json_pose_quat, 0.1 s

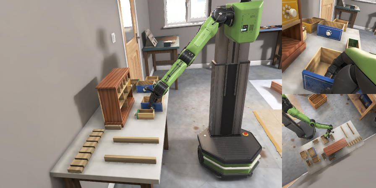R 307 -650 52, -5 -42 -90, -100 10 1, 25, tips 15 27 124, 21 67 126, 4 67 126, -13 67 122. Base. Camera 1426 -553 663, -90 -12 -42, -8 99 -11
{"arm": {"position": [0.307, -0.650, 0.052], "rotation": [0.166, 0.656, -0.722, 0.142], "gripper": 0.025, "thumb": [0.015, 0.027, 0.124], "index": [0.021, 0.067, 0.126], "middle": [0.004, 0.067, 0.126], "ring": [-0.013, 0.067, 0.122]}, "base": [0.000, 0.000, 0.000]}

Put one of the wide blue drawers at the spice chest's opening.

{"arm": {"position": [0.308, -0.650, 0.052], "gripper": 0.014, "thumb": [0.015, 0.032, 0.124], "index": [0.021, 0.061, 0.126], "middle": [0.004, 0.061, 0.126], "ring": [-0.013, 0.063, 0.122]}}
